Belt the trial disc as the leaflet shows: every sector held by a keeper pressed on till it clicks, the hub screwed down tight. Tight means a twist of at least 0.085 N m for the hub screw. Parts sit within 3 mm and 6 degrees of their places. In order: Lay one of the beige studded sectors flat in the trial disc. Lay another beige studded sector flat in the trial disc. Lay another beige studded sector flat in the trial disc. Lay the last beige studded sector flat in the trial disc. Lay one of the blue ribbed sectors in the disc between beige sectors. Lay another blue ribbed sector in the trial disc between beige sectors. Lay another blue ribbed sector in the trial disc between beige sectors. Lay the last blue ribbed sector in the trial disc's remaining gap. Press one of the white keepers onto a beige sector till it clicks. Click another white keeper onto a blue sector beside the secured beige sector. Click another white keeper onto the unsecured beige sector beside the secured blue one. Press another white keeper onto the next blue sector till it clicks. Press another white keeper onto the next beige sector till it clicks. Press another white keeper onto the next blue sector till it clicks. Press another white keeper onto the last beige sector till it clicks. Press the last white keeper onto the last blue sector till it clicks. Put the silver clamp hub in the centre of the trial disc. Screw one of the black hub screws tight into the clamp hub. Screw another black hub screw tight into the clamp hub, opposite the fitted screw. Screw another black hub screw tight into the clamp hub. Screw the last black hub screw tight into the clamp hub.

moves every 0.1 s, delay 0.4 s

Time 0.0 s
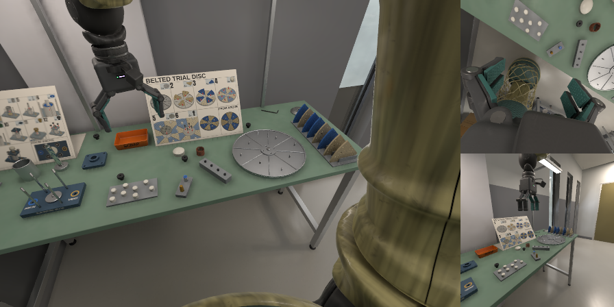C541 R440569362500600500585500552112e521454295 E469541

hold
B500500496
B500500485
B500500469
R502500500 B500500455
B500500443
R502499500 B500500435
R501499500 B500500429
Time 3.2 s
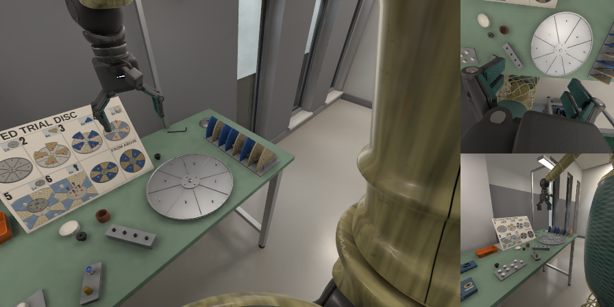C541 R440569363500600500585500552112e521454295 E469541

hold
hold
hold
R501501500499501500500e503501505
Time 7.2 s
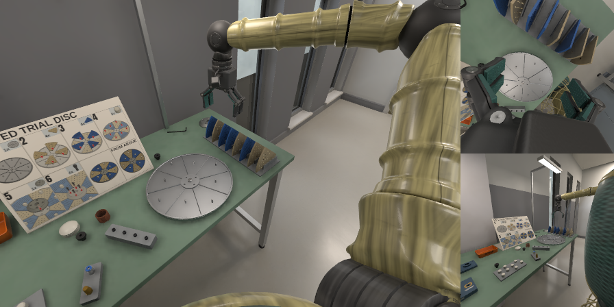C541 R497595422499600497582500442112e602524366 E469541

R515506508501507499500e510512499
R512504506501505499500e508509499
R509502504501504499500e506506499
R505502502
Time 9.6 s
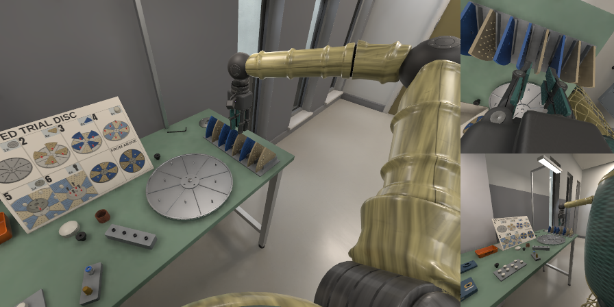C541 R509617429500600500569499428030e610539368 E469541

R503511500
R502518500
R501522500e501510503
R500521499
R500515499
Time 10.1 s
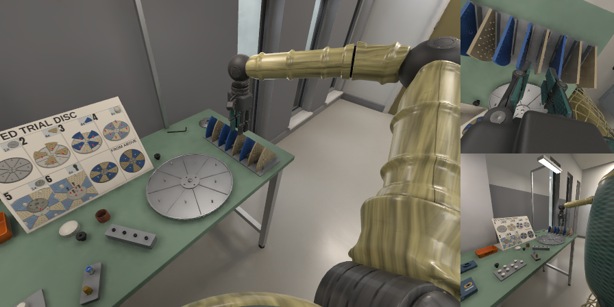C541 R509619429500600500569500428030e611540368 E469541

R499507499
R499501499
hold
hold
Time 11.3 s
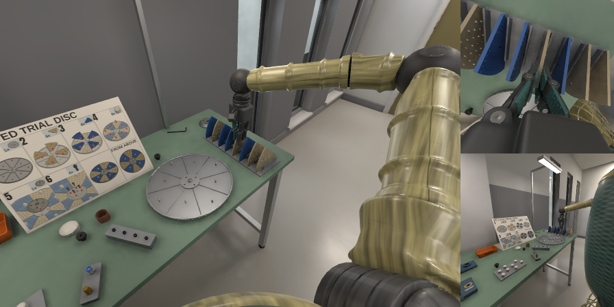C541 R510629429499600500569501428005e611544369 E469541

R499480500
R499467500
R499457499e502489495
R499452499e502488494
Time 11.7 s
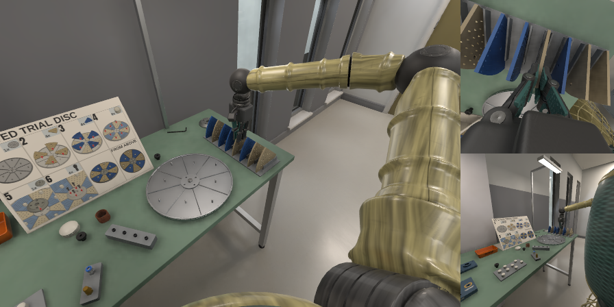C541 R510628429499600500569501428005e611543369 E469541

R498453498500500499500e499486495
R491458492499499498500e494483497
R482465483498497497500e487482501
R469479470497495496500e478481505
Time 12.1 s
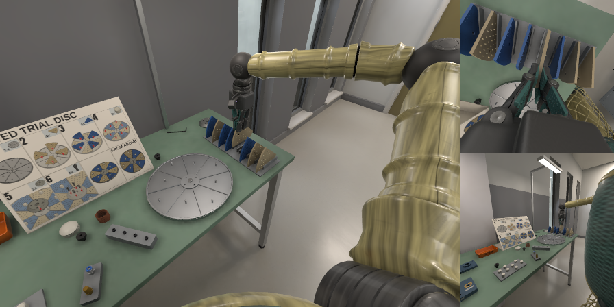C541 R510611429499600501569501428005e612538367 E469541

R458494459496493496500e470481509
R453504454495492495500e463482512
R452508453495492495500e459483513
R454513454496492495500e455486513
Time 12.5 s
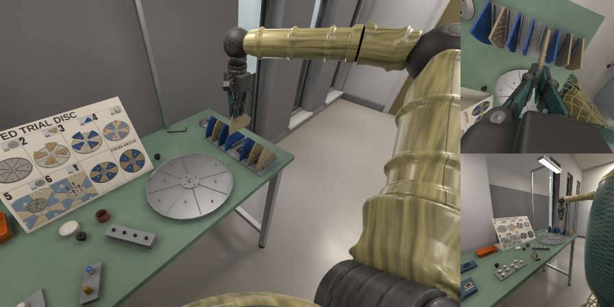C541 R502596422502600498572497430005e607531367 E469541

R454517455496493495500e452488513
R454519455495493495500e449491513
R454519455496492494500e445491512
R454519454496492494500e442493510
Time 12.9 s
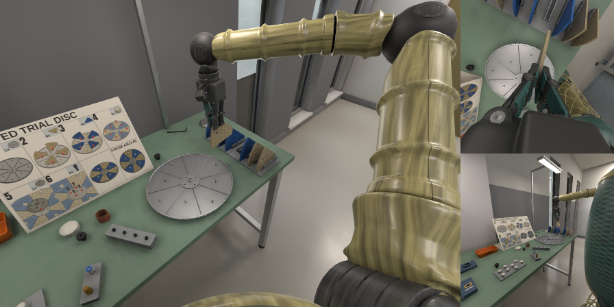C541 R480601400512599493580486441005e590523372 E469541

R454519454496493495500e440496508
R455519455496493495500e439498506
R456520457496493495500e439501505
R464523465497494496500e447506504
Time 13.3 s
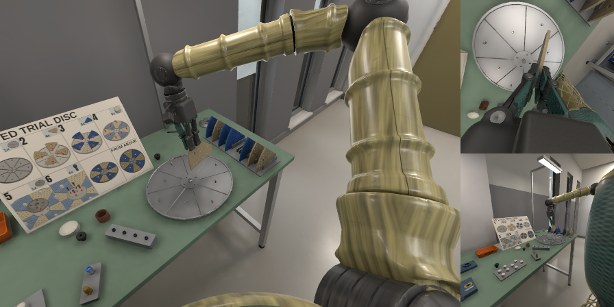C541 R463608383521597490583476450005e566519377 E469541

R474526475497495497500e460510504
R486525486e476512504
R495520494e490510504
R499511498
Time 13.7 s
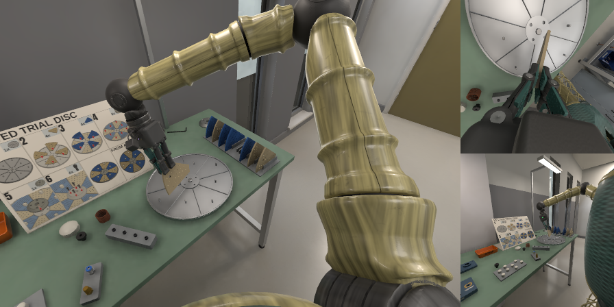C541 R446617365530595488586467460005e541519379 E469541

hold
R500500500
hold
hold
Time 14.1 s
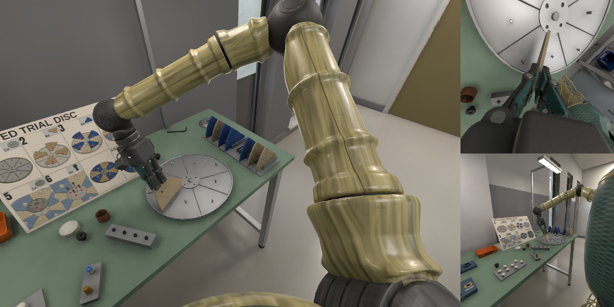C541 R442625361531594486586466463005e534523380 E469541

hold
R500500500
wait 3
R502503499
R504507498
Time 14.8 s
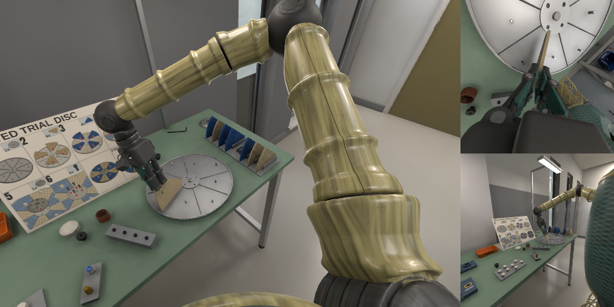C541 R442625362531594486586466463005e534523380 E469541

R504508498500500501500
R502507499
R500504500
hold
hold
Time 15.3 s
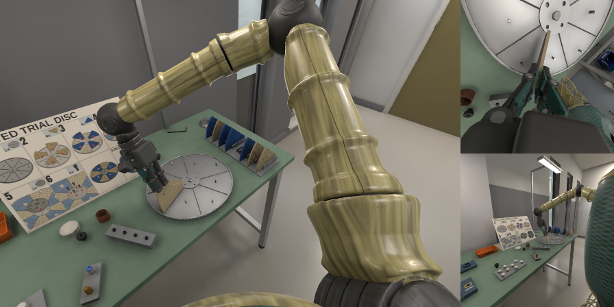C541 R443628361531594487586466463005e535524380 E469541

R500500499
hold
hold
R500500500500500500540
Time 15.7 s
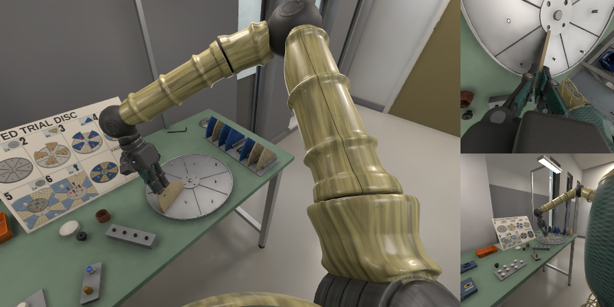C541 R443629361531594487586467462005e534524381 E469541

hold
hold
hold
hold
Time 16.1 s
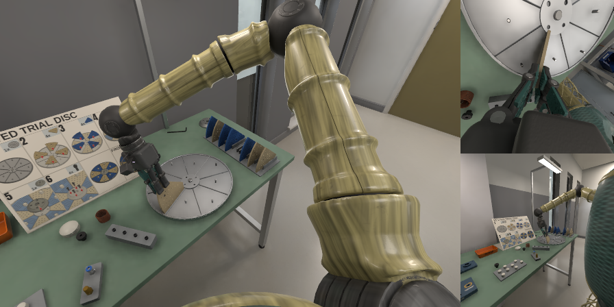C541 R443629361530594487587467463005e534524380 E469541

hold
R498499500
R494497502
R491497503e494502500
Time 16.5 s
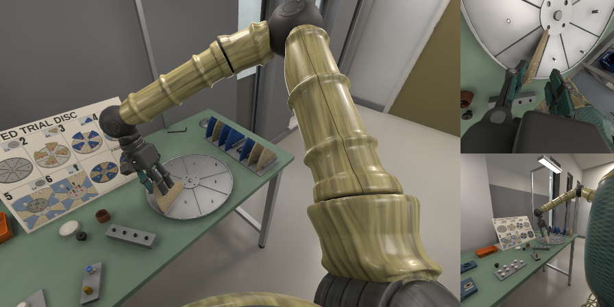C541 R443629361530594487587467463046e534524381 E469541

R489498504e492504501
R491501504
R492503504
R495506502
R497506501
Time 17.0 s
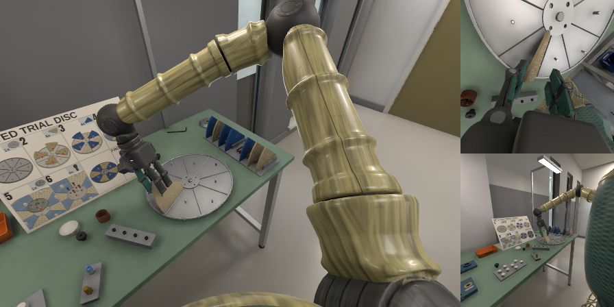C541 R441628362530594487587467463046e532525381 E469541

R498507500
R498507500
R496508501
R494510503e493509502
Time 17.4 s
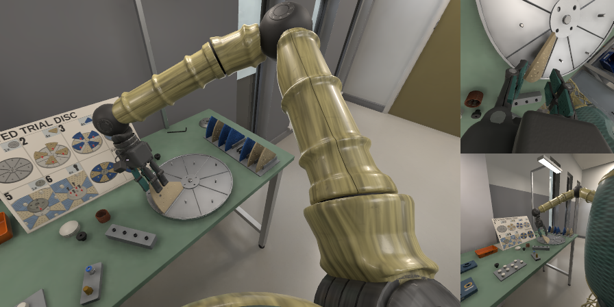C541 R438630364530594487587467463046e529526381 E469541

R493512504e492511503
R492514504
R492513503
R493512502
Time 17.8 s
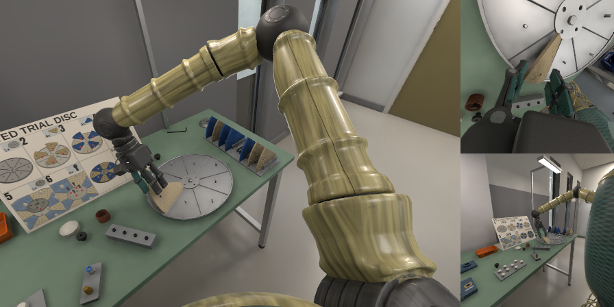C541 R436633364530594487587467463046e527528381 E469541

R494508502
R493505503
R494502502
hold
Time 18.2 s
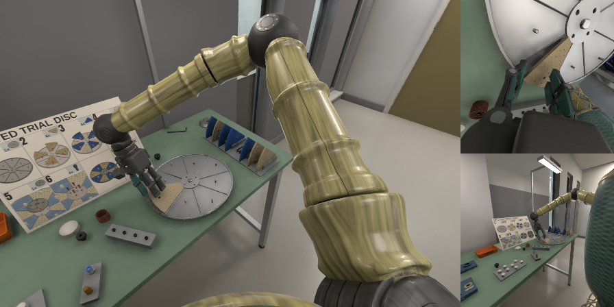C541 R433638366531594486586466463046e523532382 E469541

hold
R500499500
hold
hold
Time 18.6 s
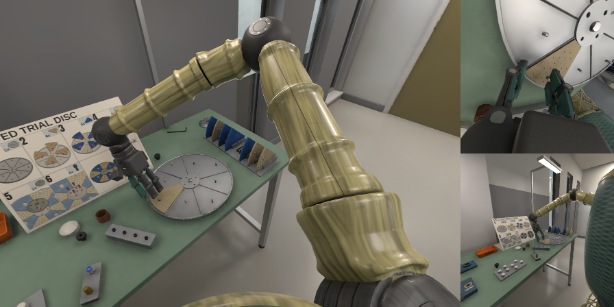C541 R431641367531594486587467463046e520533382 E469541

R501491500500500500484e504498500
R505483502500501500500e509493499
R519480509501503502500e528489500
R536482517502505503500e548488502
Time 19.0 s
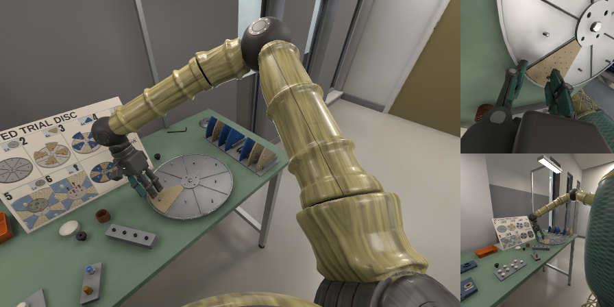C541 R431640367530594487587467463046e521533382 E469541

R549483523503506504500e562488501
R555483526503506505500e570491499
R556483526503506505500e573494495
R556482527503507504500e573497492
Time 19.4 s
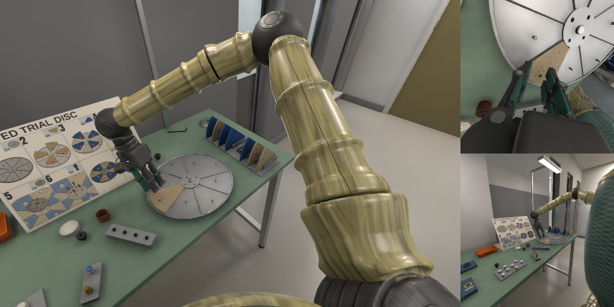C541 R439633371528595487586469459030e532528382 E469541

R557482527503507504500e572501488
R557483527503507504500e571504485
R557483527503507504500e570507482
R556483527503507504500e567511480
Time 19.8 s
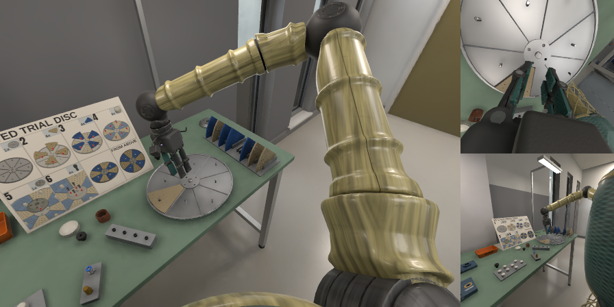C541 R462626382519598489583479449030e563526380 E469541

R556484527504507504500e565515477
R557486528504507504500e563519475
R558489528504506504500e559524474
R558493528504506503500e555528474
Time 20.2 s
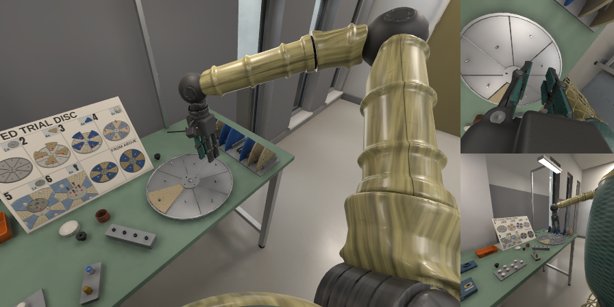C541 R487618394510599492579487440030e594529373 E469541

R553496526504506503500e546529476
R545498522503506502500e536527480
R529505514502504501500e522519487
R514510507
